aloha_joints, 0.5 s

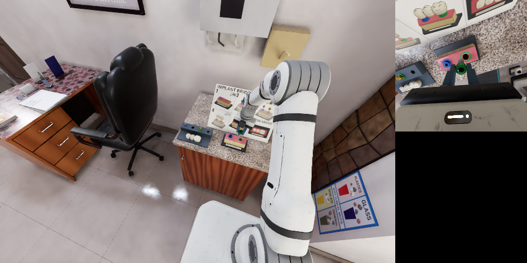R joints -14 44 97 0 39 -152, 610 139 133, 0 1 -100, -25 -97 0, 24. Torso joints 548. Base. Camera -5 177 815, 59 23 -77, 36 -93 0
[-0.247, 0.768, 1.693, 0.008, 0.682, -2.650, 0.22, 0.548, 0.000, 0.000, 0.000]

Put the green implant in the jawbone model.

[-0.221, 0.786, 1.706, 0.006, 0.651, -2.937, 0.00, 0.548, 0.000, 0.000, 0.000]
